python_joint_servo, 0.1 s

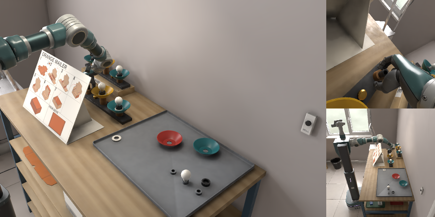R joints 23 100 -88 57 15 51 70, 241 -702 43, 0 1 -100, 98 20 0, 41, tips 15 19 124, 24 75 125, 6 75 125, -10 41 63, -21 39 56. Torso joints 789. Base. Camera -929 161 787, 52 -68 -52, -78 -63 3
arm.servo_j([0.407, 1.737, -1.543, 0.998, 0.262, 0.881, 1.219])
arm.gripper.move(0.041)
arm.move_thumb(0.015, 0.019, 0.124)
arm.move_index(0.024, 0.075, 0.125)
arm.move_middle(0.006, 0.075, 0.125)
arm.move_ring(-0.010, 0.041, 0.063)
arm.move_little(-0.021, 0.039, 0.056)
torso.move(0.789)
base.move(0.000, 0.000, 0.000)

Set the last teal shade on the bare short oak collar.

arm.gripper.move(0.042)
arm.move_thumb(0.015, 0.018, 0.124)
arm.move_ring(-0.010, 0.041, 0.065)
arm.move_little(-0.021, 0.039, 0.059)
